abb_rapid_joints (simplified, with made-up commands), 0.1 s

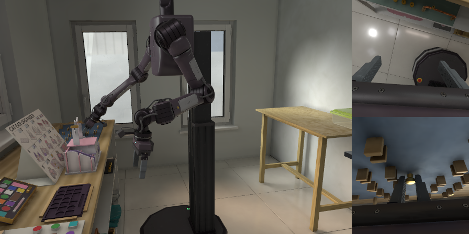R joints 26 45 -52 50 -14 -5 -116, 594 -442 767, 64 0 -77, 0 100 0, 18. L joints -31 -8 42 116 -61 -67 30, 245 369 832, 17 3 -99, 17 -99 0, 110. Torso joints 851. Base. Camera 262 1315 1251, -17 -96 -22, -98 18 -3
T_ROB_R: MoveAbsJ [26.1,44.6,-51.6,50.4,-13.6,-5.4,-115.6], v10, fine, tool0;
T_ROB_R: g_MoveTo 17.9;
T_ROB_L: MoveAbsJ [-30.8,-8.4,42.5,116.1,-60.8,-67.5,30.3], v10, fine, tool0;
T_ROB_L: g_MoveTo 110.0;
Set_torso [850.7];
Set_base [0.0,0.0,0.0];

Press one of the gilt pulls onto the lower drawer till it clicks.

T_ROB_R: MoveAbsJ [25.3,47.3,-50.8,55.1,-14.7,-7.4,-114.2], v200, fine, tool0;
T_ROB_R: g_MoveTo 0.2;
Set_base [0.0,0.1,0.0];
